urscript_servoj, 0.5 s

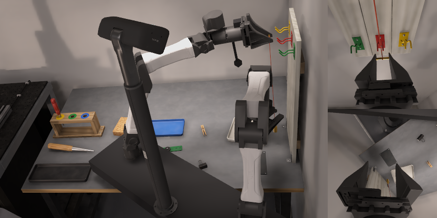R joints 28 13 83 85 89 30, 302 -144 245, -3 0 -100, 3 100 0, 75. L joints 33 21 63 -1 69 3, 520 -70 516, 59 -80 11, 81 59 -1, 34. Camera -567 -780 1263, 49 62 -61, 69 -71 -17
servoj([0.4894, 0.2327, 1.4528, 1.4822, 1.5595, 0.5228]) # right
rq_move(0) # right
servoj([0.5702, 0.3629, 1.1062, -0.0187, 1.2049, 0.0488]) # left
rq_move(140) # left

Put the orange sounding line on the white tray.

servoj([0.4754, 0.2278, 1.3254, -0.0950, 1.1095, 0.0649]) # left
rq_move(156) # left
